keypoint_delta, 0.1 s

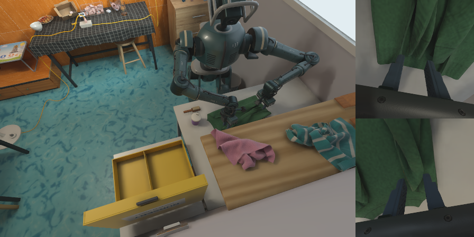R 289 927 479, 7 98 -16, 41 -17 -89, 28. L 550 918 630, 19 98 8, -41 1 91, 34. Base. Camera 1730, -2 86 50, 100 3 0

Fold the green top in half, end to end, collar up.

R500478501499501504500500494 L502478500500499500497500499 B500500500
